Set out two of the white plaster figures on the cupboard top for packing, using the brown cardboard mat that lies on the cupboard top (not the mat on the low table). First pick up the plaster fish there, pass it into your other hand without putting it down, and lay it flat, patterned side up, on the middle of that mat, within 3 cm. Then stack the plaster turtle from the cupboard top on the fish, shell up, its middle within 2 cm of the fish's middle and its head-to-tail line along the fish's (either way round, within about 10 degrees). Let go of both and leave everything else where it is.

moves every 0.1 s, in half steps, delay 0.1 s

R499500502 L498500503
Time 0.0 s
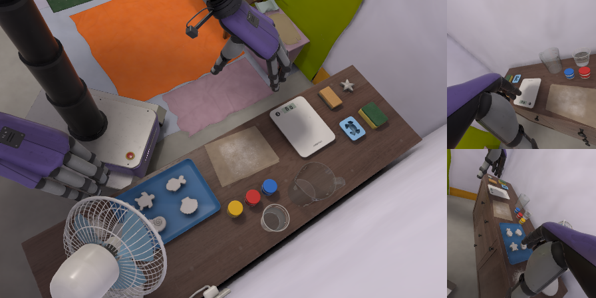C565 R415692319500600500598500479168t526481716i537682718m507683719r478684713l451681680e258633326 L537692400500600500402500520168t526518716i537318718m507317719r478316713l451319680e483605531

R498502503i499500500m500497500
Ri496500500m500466497r500482502l500496502
Ri493500499m501423474r501428488l503461511
Ri492500499m503407433r503398448l510407492
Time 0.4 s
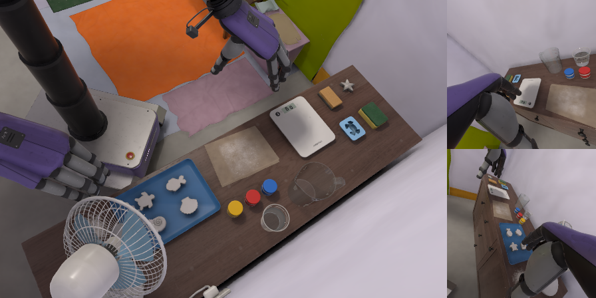C565 R415693319500600500598500480153t526482716i533682718m507640713r478653714l452668686e259633326 L537692400500600500402500520168t526518716i537318718m507317719r478316713l451319680e483605531

Ri494501499m503436426r504416408l513396443
Rm503475450r503464422l509437421
Ri499500500m501494481r501494461l502485440
Rm501499490l500501479
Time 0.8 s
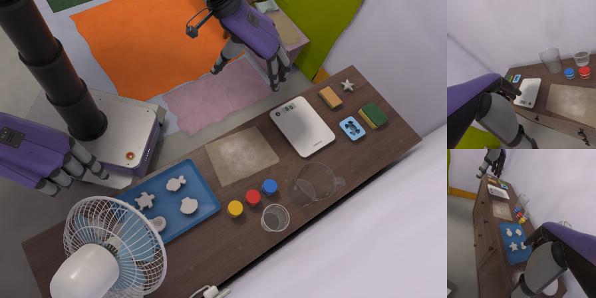C565 R415692319500600500598500479122t526481716i527683717m511576638r482570619l463566613e259633326 L537692400500600500402500520168t526518716i537318718m507317719r478316713l451319680e483605531

Rm500500492r501501497l501500496
Rl501500497
Rl501500497 Li498500500m500515500r500504501
Rl501501497 Li495500500m500553489r500543500l502518508
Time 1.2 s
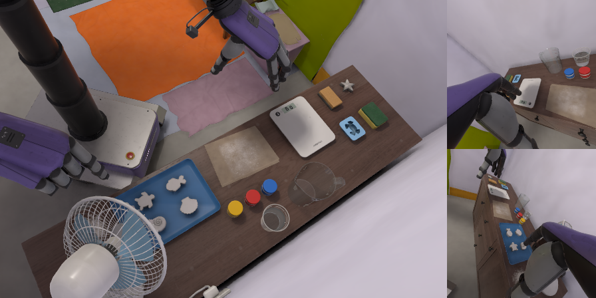C565 R415693320500600500598500480122t526481716i527683717m511576630r483571616l463567607e259633326 L537692400500600500402500520168t526518716i536318718m507321719r478317713l451319680e483605531

Li492500499m502591453r502595470l507569507
Rl500501498 Li492500499m503582427r504599425l512606470
Li496499500m499545430r503559409l509584426
Rl500501499 Li497497499m500512463r502516441l504537426
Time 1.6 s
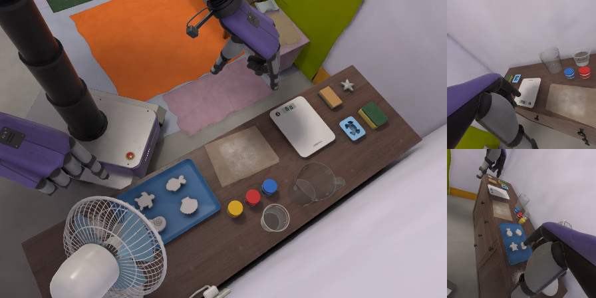C565 R415693320500600500598500480122t526481716i527683717m511576630r483571616l463568605e259633326 L537692400500600500402500520123t526519716i528319718m509421646r482429640l462430649e483605531

Li498499500m502502485r501501478l500504459
Lm501501494l501499486
Lm501502496r500500497l501498494
R495506504 L496504502r500500498l501499497e488526478
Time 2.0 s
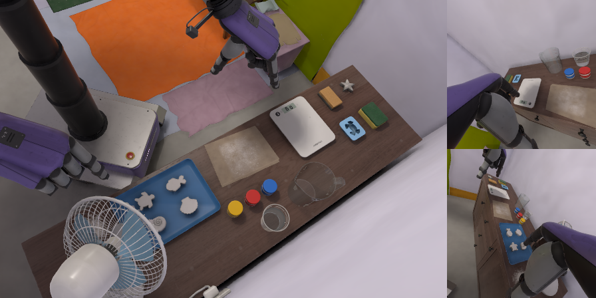C565 R415693319500600500598500480122t526481716i527683717m511576630r483571616l463568605e259633326 L537692400500600500402500520121t526519716i526320718m510424630r482430617l462433606e483605531

R495518504e529534481 L496516502l501499498e466570476
R498534503e530550479 L496534502e451606473
R498546503e530558479 L496550502e444618469
R498552503e529560481 L497558505e446612466
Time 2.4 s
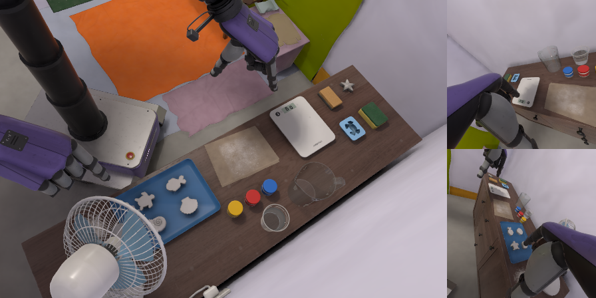C565 R415699320500600500598500480122t526481716i527683717m511576630r483571616l463568605e258639326 L537698400498600500402498521121t526519716i526320718m511424630r483430616l463432604e474624529

R498548503e529558481 L498552503e453598466
R496544502e529558481 L496546502e460586465
R496542502e528558482 L496544502e463578465
R499542502e529558481 L496542502e466574464
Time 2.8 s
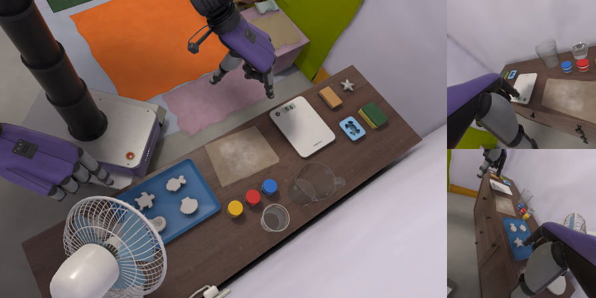C565 R415709320500600500598500480122t526481716i527683717m511576630r483571616l463568605e258648325 L537708400498600500402498521121t526519716i526320718m511424630r483430616l463432604e464644526

R499540502e529558481 L498540503e465572461
R496538502e529558481 L498538503e460574458
R496528502e529556476 L496530502e461572454
R498514503e529542476 L496516502e462554452
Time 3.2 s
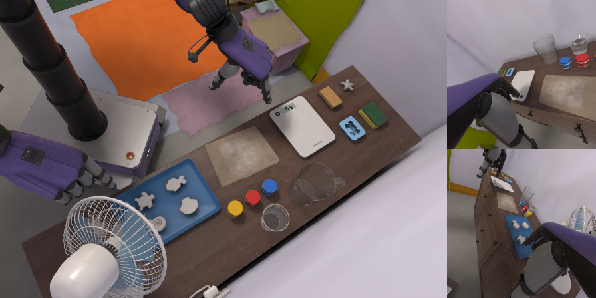C565 R415717319500600500598500480122t526481716i527683717m511576630r483571616l463568605e258656325 L537716400498600500402499521121t526519716i526320718m511424630r483430616l463432604e455662522

R498504503 Le475524461
hold
hold
hold
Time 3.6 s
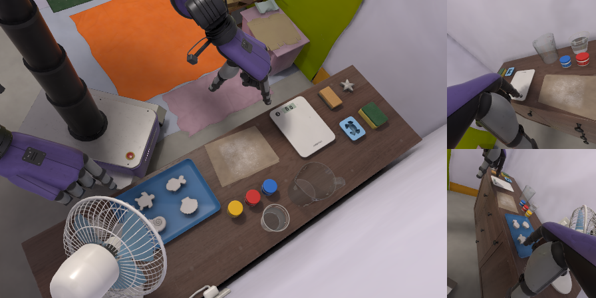C565 R415718320500600500598500480122t526481716i527683717m511576630r483571616l463568605e259657324 L537716400499600500402499520121t526519716i526320718m511424630r483430616l463432604e451666519

hold
hold
hold
R506502506500502500500t500505501i500487502 L498498499498498503500t500495501i500507501
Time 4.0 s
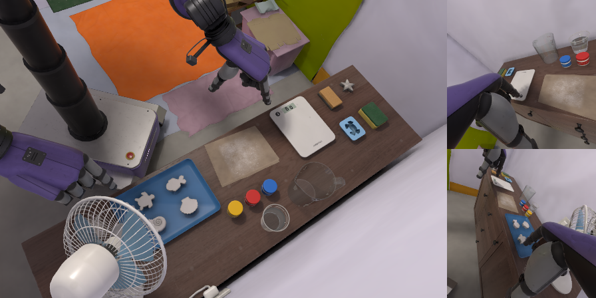C565 R415718320500600500598500480122t526481716i527683717m511576630r483571616l463568605e259657324 L537717400500600500402500520121t526519716i526320718m511424630r483430616l463432604e451666519

R514502511500506500500t500512501i500481502 L499494497495498508500t500488501i500513501
R523504517500510500500t500513501i500484501 L500490496490496515500t500487501i500512500
R529504521498512499500t500513500i500488500 L502488494488494519500t500487500
R537504524498514499500t500513500i500487500 L501486491486494522500t500487500i500509499
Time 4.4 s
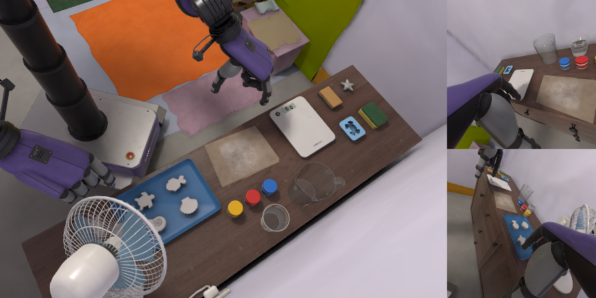C565 R420718322500600500596500473096t527496718i527661719m511576630r483571616l463568605e265664331 L537715398489599494402491518098t527504718i526335719m511424630r483430616l463432604e452665517

R544504528500516500500t500513500i500487500 L500484488483494523500t500487500i500513500
R549504531500518500500t500513500i500488500 L500484488482492524500t500487500i500513500
R554504534499518502500t500512500i500488500e606564520 L499484490484492525500t500488500i500513500
R557504534499518502500t500511500i500488500e606554494 L499482490484492525500t500489500i500513500
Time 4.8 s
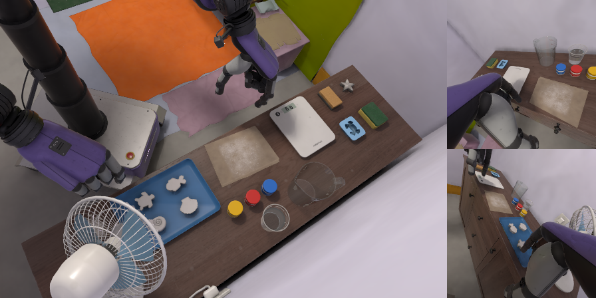C565 R431719328500600500591500459071t527513718i527644719m511576630r483571616l463568605e279676342 L536711394470594481405473515073t527487718i526351719m511424630r483430616l463432604e453663513

R557506529500518500500t500511500i500488500e606546482 L501484487483492523500t500489500i500513500
R556504524501518498500t500511500i500495500e604542478 L499484487483492523500t500490500i500505500
R556504517500518500500t500511500i500496500e605536469 L499486490485492524500t500491500i500505500
R557504510500516500500t500501500i500496500e607530466 L499486490485492524500i501509500m500500498r500500498l500500498
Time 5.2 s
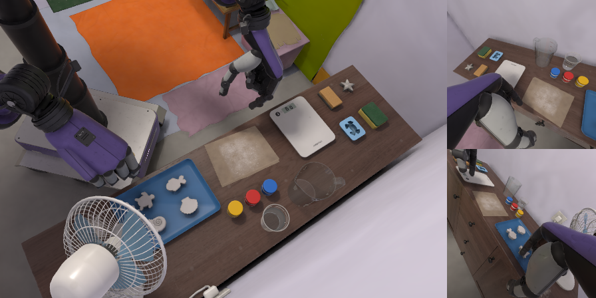C565 R444720332500600499583500445052t527527718i527634719m511576630r483571616l463568605e297684341 L535707390454583467411457514054t527474718i526363719m511424630r483430616l463432604e454661509

R559506504500516500500t501510499i501484498m500500496r500500496l500500497e604528481 L499486487484492525500t499500500i500502500m501500500r500499500l501500500e530468479
R557506496503516499500t500503500i499500500m500500501r500499500l501500500e604522471 L498488489484492525500t500494500i500506500m500500499r500500499l500500499e539464491
R559504490503516499500t500512499i500493499m500500499r500500498l501500498e602518470 L500486493483492523500t500499500i499497500m500500501r500500501l500500501e531466484
R558504483501516498500t499499501i499508501m500500502r499500502l500500501e600514473 L501486491483492523500e523472475
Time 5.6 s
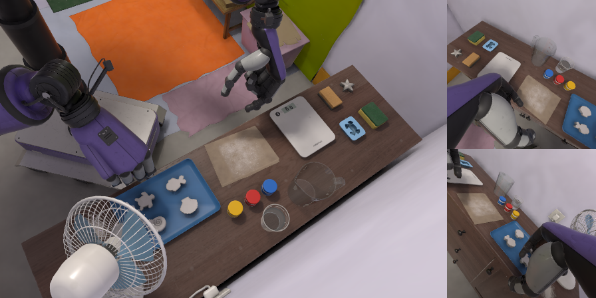C565 R457721331500600499575500433041t527534717i527627719m511576629r483570614l463568603e315688337 L534703386441567455421441516046t526469718i527369719m511424629r483430615l462432604e458657508

R558504483501516498500l500500501e599508463 L497490486484492525500e525470476
R560504481500516500500r500500502e597506474 L496490488484492525500t500501500e530466483
R560504481500514500500t500498500e593504495 L498488492484490525500l501500500e528468482
R555506485501514498500e586500488 L498488492485490524500e526468481
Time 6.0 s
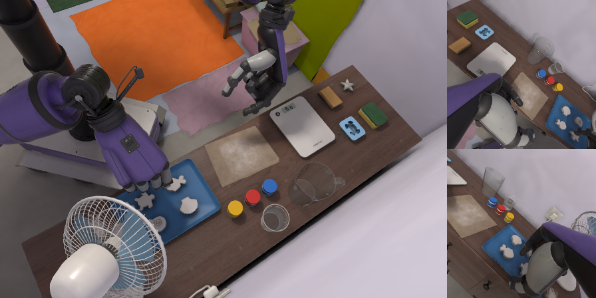C565 R471722326499600500565501424045t526532718i526632719m511576629r483570616l463568604e333690333 L533699382432548444433428520050t526471718i526365719m511424630r483430616l462432604e461655507

R549508486499514497500e577494473 L495490490485492524500e528466482
R540514485497512498500e564494481 L494488487482492524500e524468477
R534518488498510499500e550498499 L496488488484490525500e523468475
R524520496499506497500e537500505 L495490490485490524500e527466477
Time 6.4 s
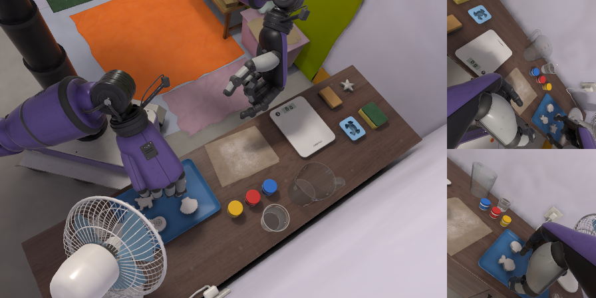C565 R481726323499600500556501417046t526532718i526632719m511576629r483570616l463568604e344689331 L531695377428523435450418527050t526471718i526365719m511424630r483430616l463432604e463653507

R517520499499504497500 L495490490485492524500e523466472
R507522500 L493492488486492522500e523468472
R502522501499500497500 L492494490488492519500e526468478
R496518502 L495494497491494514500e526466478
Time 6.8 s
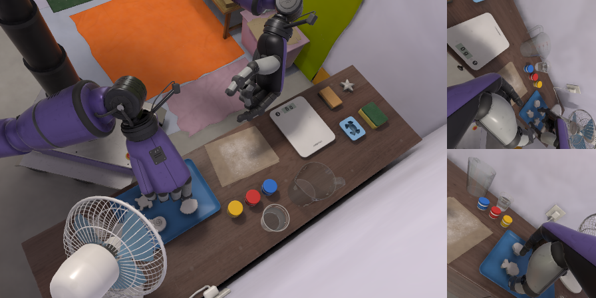C565 R483730322499600500555501417046t526532718i526632719m511576629r483570616l463568604e346689332 L530692374428505431461414534050t526471718i526365719m511424630r483430616l463432604e464651507

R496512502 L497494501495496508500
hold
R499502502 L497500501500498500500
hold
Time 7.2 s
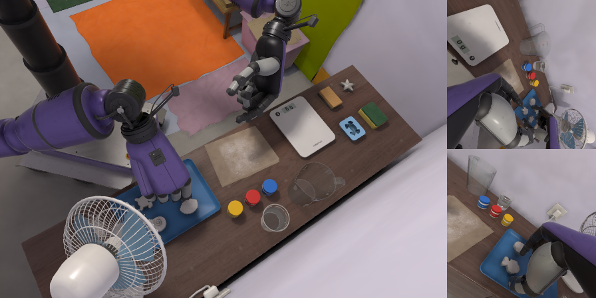C565 R483732322500600500555500417046t526532718i526632719m511576629r483570616l463568604e345690332 L531691373429500429464414535050t526471718i526365719m511424630r483430616l463432604e464651507

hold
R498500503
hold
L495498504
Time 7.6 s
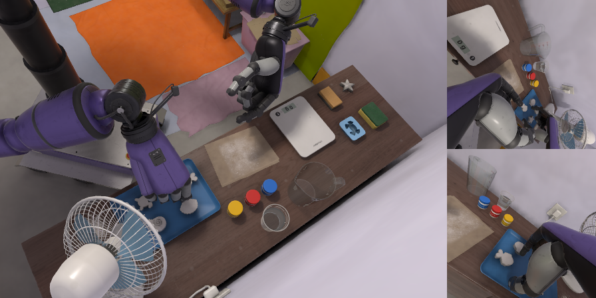C565 R483732322500600500555500417046t526532718i526632719m511576629r483570616l463568604e344690332 L531691373430500429464414535050t526471718i526365719m511424630r483430616l463432604e464651507

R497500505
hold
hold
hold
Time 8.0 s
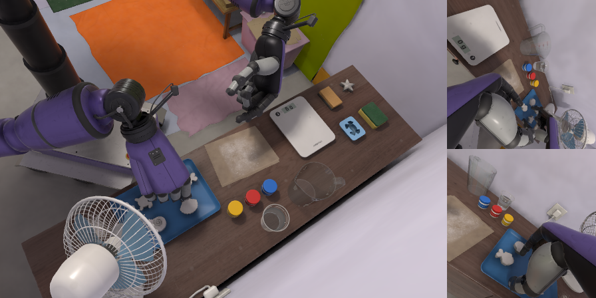C565 R483732322500600500555500417046t526532718i526632719m511576629r483570616l463568604e344690332 L530691374430500429464414535050t526471718i526365719m511424630r483430616l463432604e464652508

R507500504t500509500i500495500e531496489
R514498509500502500500e540492478
R521498511t500508500i500495500e552488471 L498500503
R526500512i500495500e554492482
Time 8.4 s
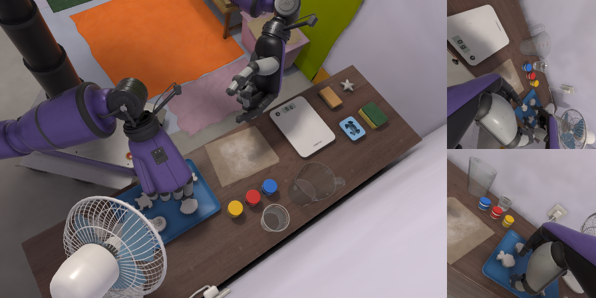C565 R486732324500600500554500416035t527540718i527628720m511576629r483570616l463568604e348688329 L530691374430500429464414535050t526471718i526365719m511424630r483430616l463432604e464652508

R529500511500500500500i500495500e552496500
R526500512t500502500i500498500e547496508
R520500510t500501500i499497500e539496506
R509504508501502498500e528496504
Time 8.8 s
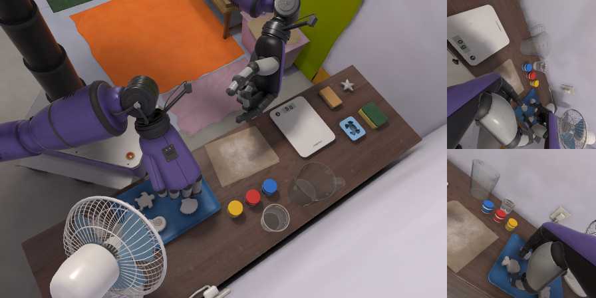C565 R492732325499600499554500416031t526542718i527624720m511576629r483570616l463568604e355688330 L530691374430500429464414535050t526471718i526365719m511424630r483430616l463432604e464652508

R504504505t500499500
hold
R498498503
hold
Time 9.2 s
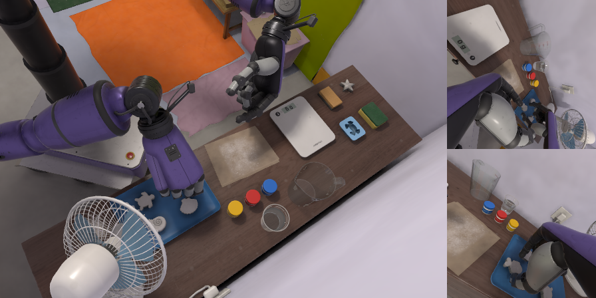C565 R492732326500600500553500415031t526542718i526623720m511576629r483570616l463568604e355688330 L530691374430500429464414535050t526471718i526365719m511424630r483430616l463432604e464652507

hold
R499504502
R500510500
R500512500
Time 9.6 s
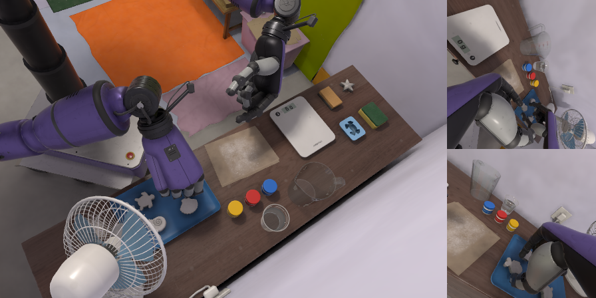C565 R493733326500600500553500416031t526542718i526623720m511576629r483570616l463568604e355688330 L530691374430500429464414535050t526471718i526365719m511424630r483430616l463432604e464652508

R499512502
R496510502
R496510502
R499510502498498499500
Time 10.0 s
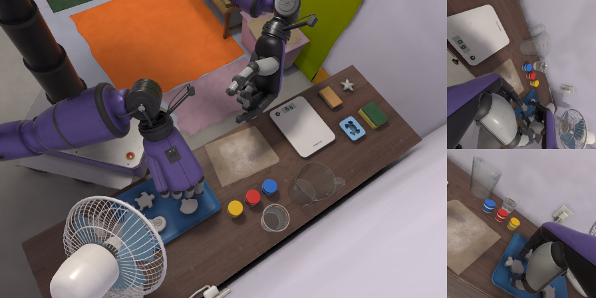C565 R493736325500600500553500415031t526542718i526623720m511576629r483570616l463568604e354688330 L530691374430500429464414535050t526471718i526365719m511424630r483430616l463432604e464652508

R499512502
R498512503
R498510503
R498498503 L495498504
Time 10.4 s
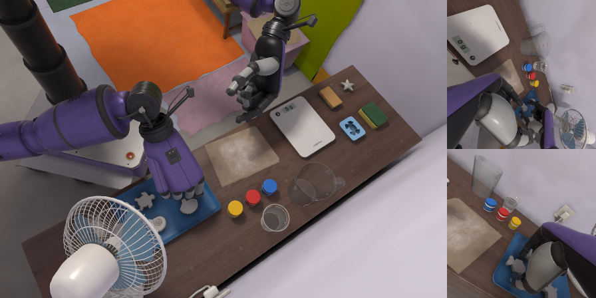C565 R493738325500600500554499416031t526542718i526623720m511576629r483570616l463568604e354688330 L530691374430500429464414535050t526471718i526365719m511424630r483430616l463432604e464652507

hold
hold
hold
R497500501
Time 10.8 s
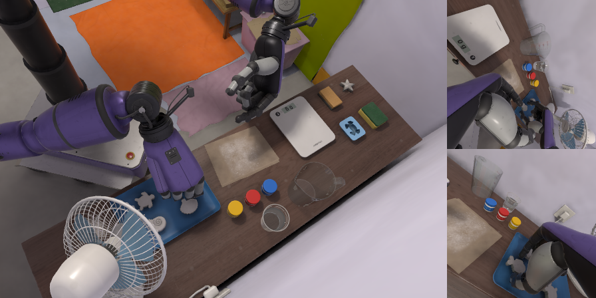C565 R493738326500600500554500416031t526542718i526623720m511576629r483570616l463568604e354688331 L530691374430500429464414535050t526471718i526365719m511424630r483430616l463432604e464652508

hold
Rt500502500i500497500
R498500503t500511500i501489500
R498502503t500513500i500487500
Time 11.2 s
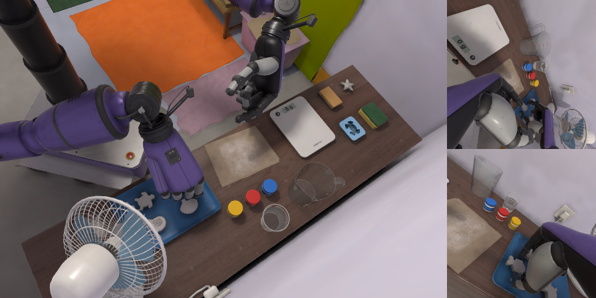C565 R493738325500600500554500416026t526545718i527620720m511576629r483570616l463568604e353688330 L530691374430500429464414535050t526471718i526365719m511424630r483430616l463432604e464652508

R498504503t500502499i500497499
Rt500505498i500493498m500501498r500500498l501500498
Rt501510497i501488497m500499494r500500495l501501495
Rt501514497i501486497m500499494r500500495
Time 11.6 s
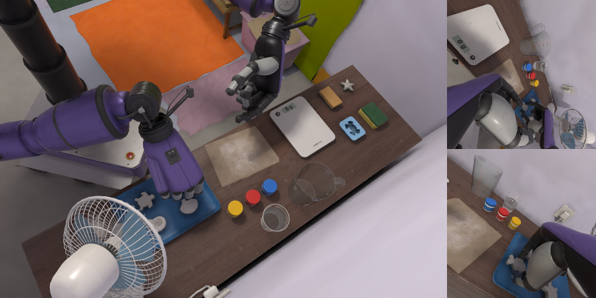C565 R493738325501600500554499416017t526551717i527612719m511576627r483570613l463569602e353688330 L530691374430500429464414535050t526471718i526365719m511424630r483430616l463432604e464652508

Rm500500494r500500495l501501496
Rm500500494r500500495l501501496
Rm500500495r500501495l501501496
Rm500500495r499501495l500501496
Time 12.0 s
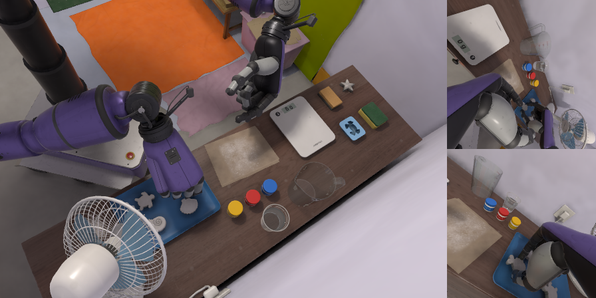C565 R493738325501600499554499416016t526552717i527612719m511576619r483571607l463570596e353688331 L530691374430500429464414535050t526471718i526365719m511424630r483430616l463432604e464652508

R498494503m500500495r499501495l500501496
R498480503m500500495r499501495l500501496
R503462507501500498500m500501495r500501496l500501496
R505450510502498497500r500502497l500501497
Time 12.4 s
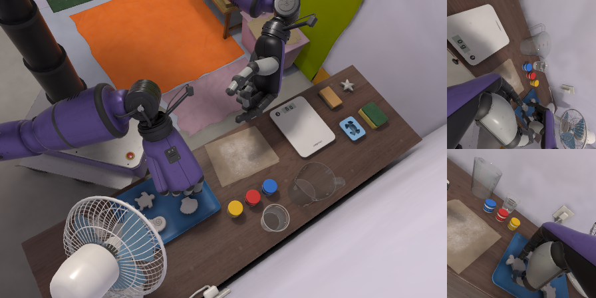C565 R493734326501600500554499416016t526552717i526612719m512576613r483571601l462572591e354688331 L530691374429500429464414535050t526471718i526365719m511424630r483430616l463432604e464652508

R508448517505496492500m500502497r500502498l500501498
R509450520507494485500e504498490
R509460523510492478500r499503498e482498484
R509470523513488473500
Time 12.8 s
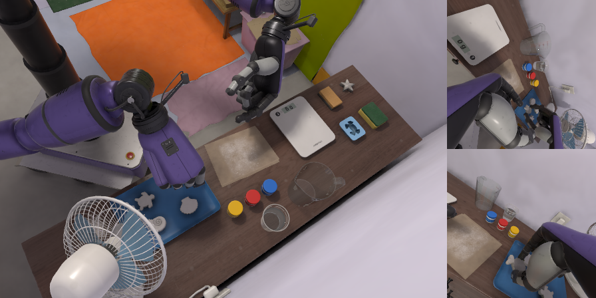C565 R496723330512599505558497418017t526552717i526612719m512578610r483574599l461573589e351688329 L530691374429500429464414535050t526471718i526365719m511424630r483430616l463432604e464652508

R509474523513488468500
R508476521514488466500
R507478523515488465500
R507478523515488465500
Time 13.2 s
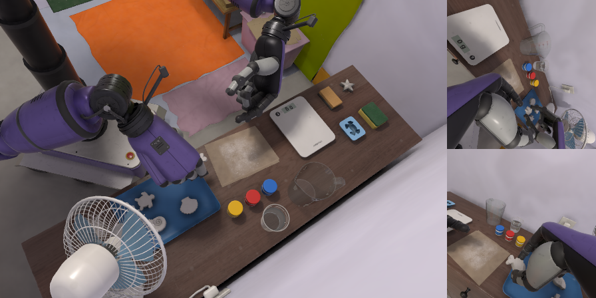C565 R500717336533593518565492424017t526552717i526612719m512578610r482575598l461573589e336688326 L530691374429500429464414535050t526471718i526365719m511424630r483430616l463432604e464652508

R507478523515488465500
R509478523516490463500
R509480523516490463500
R509482523515490465500
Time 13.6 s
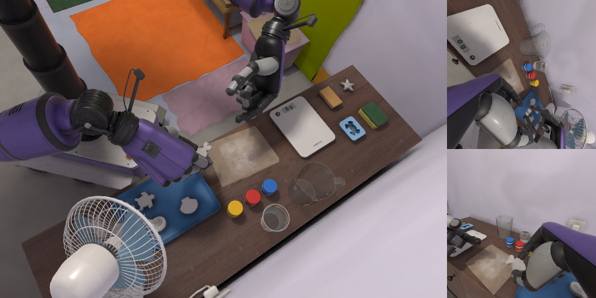C565 R504712341551580532569484430017t526552717i526612719m512578610r482575598l461573589e322686323 L530691374429500429464414535050t526471718i526365719m511424630r483430616l463432604e464652508

R510482521515490465500
R510482521515490465500
R510482521517488466500
R510482521517490466500
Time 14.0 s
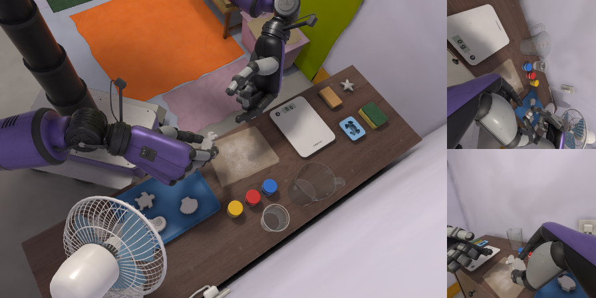C565 R508706347565561545571474434017t526552717i526612719m512578610r482575598l461573589e314684320 L530691374430500429464414535050t526471718i526365719m511424630r483430616l463432604e464652508

R510484521517490466500
R512484522515490465500
R514484523516490467500t500512497i502488497m500501500
R514484523515490469500
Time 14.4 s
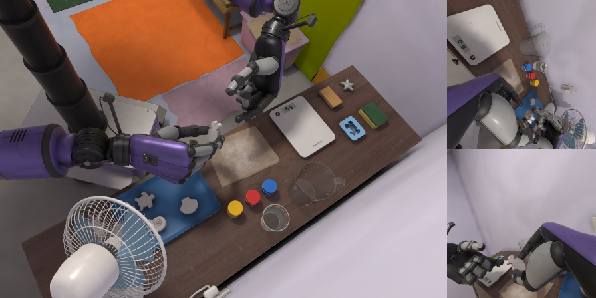C565 R512701352572538558569463438017t526552717i526612719m512578610r482575598l461573589e314684321 L530691374430500429464414535050t526471718i526365719m511424630r483430616l463432604e464652508

R516484524515490469500
R516484524518488469500
R517484522517488470500
R518488521513490475500
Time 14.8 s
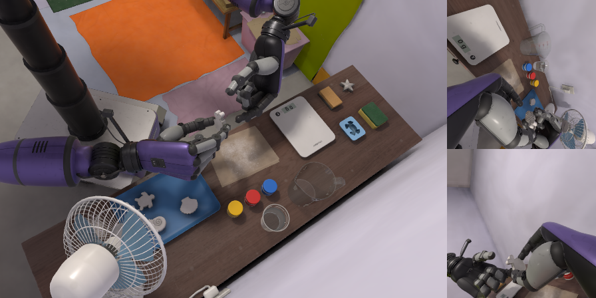C565 R516695358573512567564453439017t526552717i527612719m512579609r482575598l461573589e322686322 L530691374430501429464414535050t526471718i526365719m511424630r483430616l463432604e464652508

R514490519510492480500e569508503
R509492515509492486500e558506502
R502496511e544502495
R500498504500498500500
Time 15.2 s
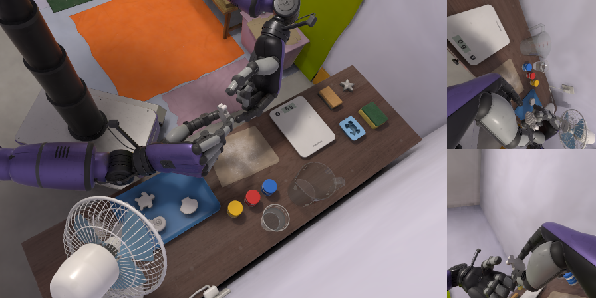C565 R518692361570499571561450439017t526552717i527612719m512579609r482575598l461573589e330687324 L530691374430500429464414535050t526471718i526365719m511424630r483430616l463432604e464652508

hold
R498500503
hold
hold
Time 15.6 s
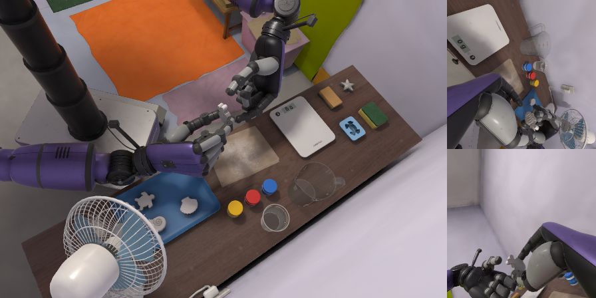C565 R518692361570500571562450439017t526552717i527612719m512579609r482575598l461573589e330687323 L530691374430500429464414535050t526471718i526365719m511424630r483430616l463432604e464652508

L490498496
L482496491498500499500
L476498485
L476498482498498499500
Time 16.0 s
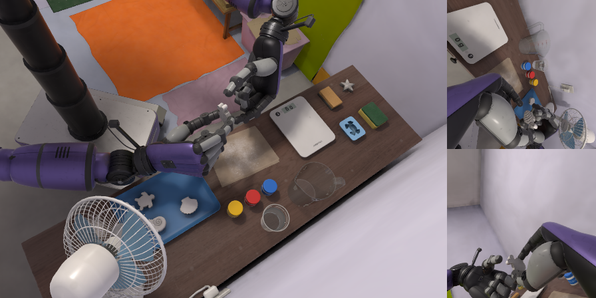C565 R518692361570500571562450439017t526552717i527612719m512579609r482575598l461573589e330687323 L527691371430501429464414536050t526471718i526365719m511424630r483430616l463432604e462654508

L477496481e511482479
L477498483498500499500e520476484
L483500489e518476479
L489502495e515476472
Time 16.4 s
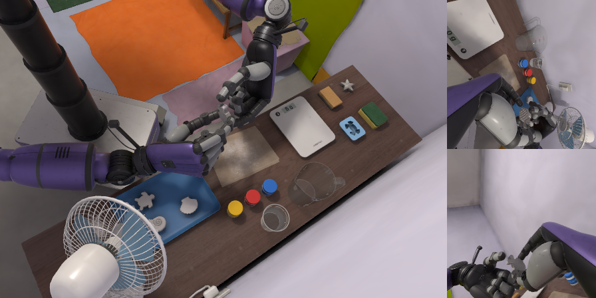C565 R518692361570500571562450439017t526552717i527612719m512579609r482575598l461573589e330687323 L523691367430501429463415536050t526471718i526365719m511424630r483430616l463432604e461655509

L494500498
hold
hold
hold
